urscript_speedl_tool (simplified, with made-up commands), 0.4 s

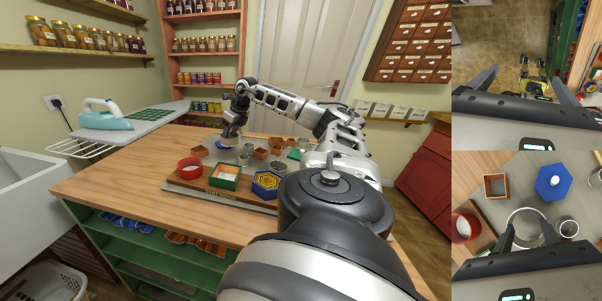R 14 261 587, -26 94 22, 62 -1 78, 53. L -367 -70 -69, 0 100 0, 51 0 86, 110. Base. Head -59 30. Camera 385, 0 49 87, 100 0 0

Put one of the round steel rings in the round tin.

right: speedl(in_tool([0.037, -0.236, 0.003, 0.26, 0.01, -0.70]), a=5)
right: rq_move(130)
left: speedl(in_tool([0.000, 0.000, 0.000, 0.00, 0.00, 0.00]), a=5)
left: rq_move(0)
set_base([0.000, 0.000, 0.000])
set_head([0.00, 0.00])
